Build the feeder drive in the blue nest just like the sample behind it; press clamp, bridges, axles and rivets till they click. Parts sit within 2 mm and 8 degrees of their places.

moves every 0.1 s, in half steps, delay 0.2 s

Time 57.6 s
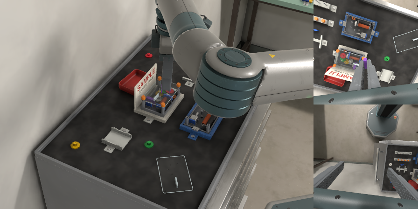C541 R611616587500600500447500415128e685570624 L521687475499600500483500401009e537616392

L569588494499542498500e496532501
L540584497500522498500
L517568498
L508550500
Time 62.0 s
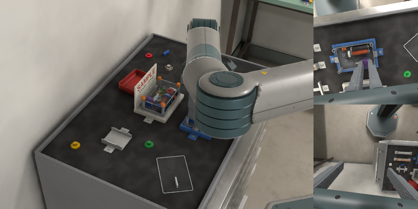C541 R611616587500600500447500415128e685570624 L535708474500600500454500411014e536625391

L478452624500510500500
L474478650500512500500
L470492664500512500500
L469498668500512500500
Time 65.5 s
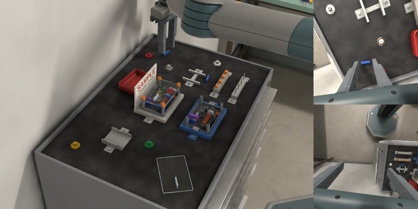C541 R611617587500600500447500415128e685570624 L517713560500600500435500424040e535632478

L502506499
hold
hold
L501498496
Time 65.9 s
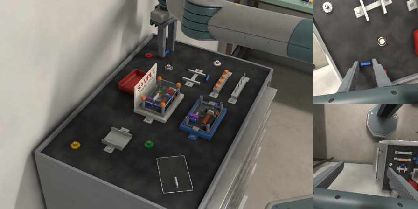C541 R611617587500600500447500415128e685570624 L517716561500600500435500424040e535633478

L501498496500500500460
hold
hold
hold
hold
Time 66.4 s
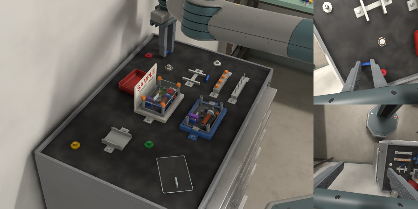C541 R611617587500600500447500415128e685570624 L517716560500600500435500424027e535633478

hold
L500472498
L501444494500498500500
L506406483502490500500
L515388463500478500500e488430458
L530400421500454500500e475430418
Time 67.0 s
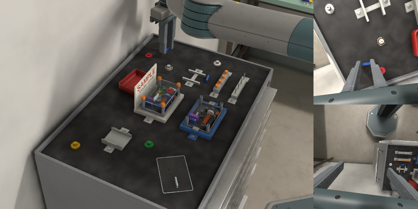C541 R611617587500600500447500415128e685570624 L517709560500600500436500423027e535629477

L543430381500430500500e468438385
L554466346500410498500
L560486331500400498500
L563496328499396496500
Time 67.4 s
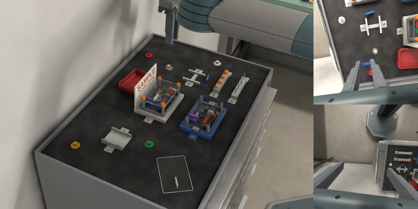C541 R611617587500600500447500415128e685570624 L523696545498600501464500407027e530618460

L565500326499396496500
L567500327499394496500
L566500329499394498500e507490343
L566500329499394498500e517492348
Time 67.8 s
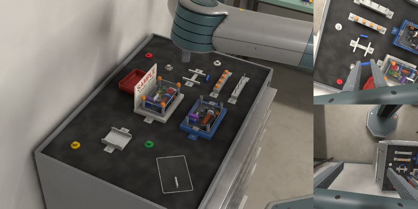C541 R611617587500600500447500415128e685570624 L532696518499600501520501402027e528615434

L564502330499396498500e525498346
L563510336499400498500e532508351
L557522351499410498500
L543542391499432498500
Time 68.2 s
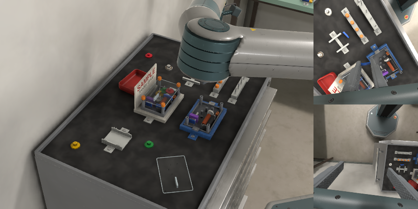C541 R611617587500600500447500415128e685570624 L542696492499600501570502429027e531614408

L527558432499458498500
L514560468
L507550487
L503530497500498500500
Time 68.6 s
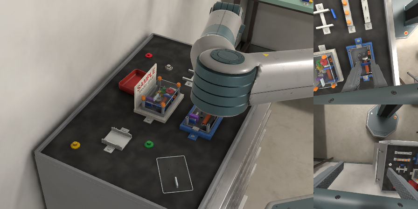C541 R611616587500600500447500415128e685570624 L548704478500600500588500453027e535620395

hold
hold
hold
hold
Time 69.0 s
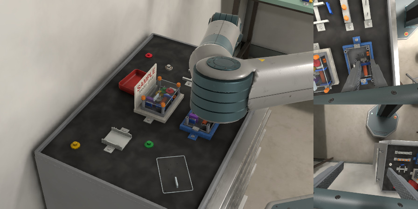C541 R611617587500600500447500415128e685570624 L548708477500600500589500454027e535622395

hold
hold
hold
L503498503
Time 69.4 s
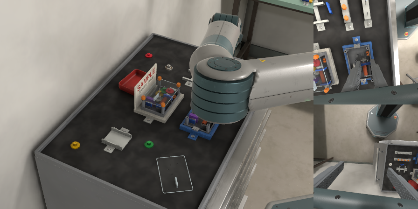C541 R611617587500600500447500415128e685570624 L548708477500600500589500454027e535622395

hold
hold
hold
hold
L502500499500498500500
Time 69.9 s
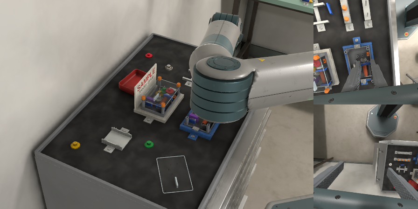C541 R611617587500600500447500415128e685570624 L548708478500600500589500454027e535622396

L502502499
L502512499
L502522500
L502528500
L502526500e496508509
L502520500
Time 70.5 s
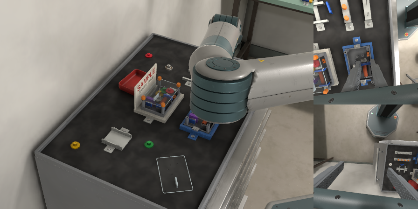C541 R611617587500600500447500415128e685570624 L548710478500600500589500454027e534623396

L502520500
hold
hold
hold
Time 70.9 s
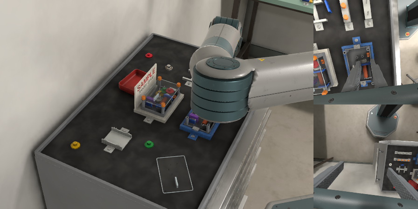C541 R611616587500600500447500415128e684570624 L548710477499600500589500454027e534622397

hold
L502512500
L502504500
L502500500
L502496500
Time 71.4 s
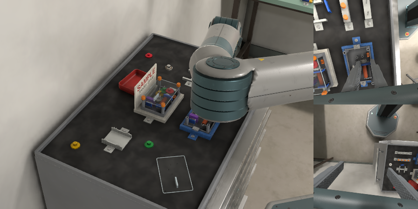C541 R611617587500600500447500415128e684570624 L548711477500600500589500454027e534623397

L502494500
hold
hold
hold
